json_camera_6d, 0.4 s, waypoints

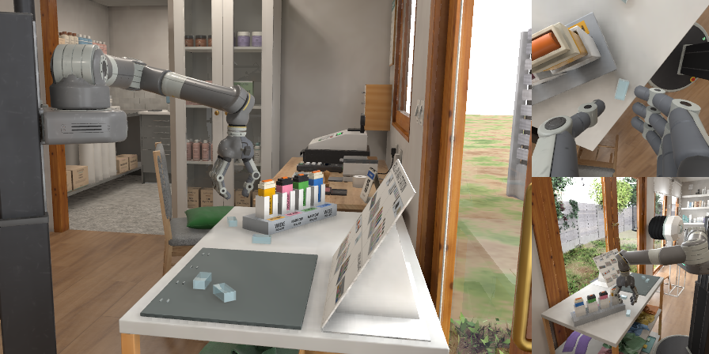R -100 43 1663, -5 99 15, -93 1 -38, 46, tips 0 -38 176, 30 31 178, 0 31 178, -30 32 178. Base. Camera 438, 1 -99 -17
{"arm": {"position": [-0.100, 0.043, 1.663], "rotation": [0.373, 0.157, -0.915, -0.927, 0.010, -0.376], "gripper": 0.046, "thumb": [0.000, -0.038, 0.176], "index": [0.030, 0.031, 0.178], "middle": [0.000, 0.031, 0.178], "ring": [-0.030, 0.032, 0.178]}, "base": [0.000, 0.000, 0.000]}

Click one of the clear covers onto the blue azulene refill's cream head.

{"arm": {"position": [-0.108, 0.093, 1.668], "rotation": [0.189, 0.168, -0.967, -0.981, -0.012, -0.193], "gripper": 0.039, "thumb": [0.000, -0.033, 0.175], "index": [0.030, 0.030, 0.178], "middle": [0.000, 0.029, 0.178], "ring": [-0.030, 0.030, 0.178]}, "base": [0.000, 0.000, 0.000]}
